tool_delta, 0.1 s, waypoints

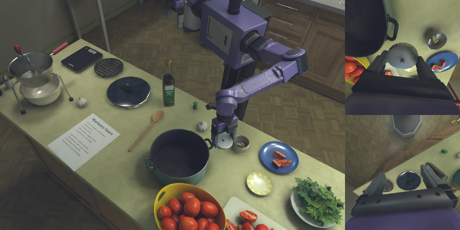R 13 764 1325, 0 100 0, 54 0 -84, 94. L 220 953 700, 8 98 -16, 89 0 46, 78. Base. Camera 1116, 0 75 66, 100 -1 0

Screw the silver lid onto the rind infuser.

R499498501500500500500 L502498500500499500490 B474500515
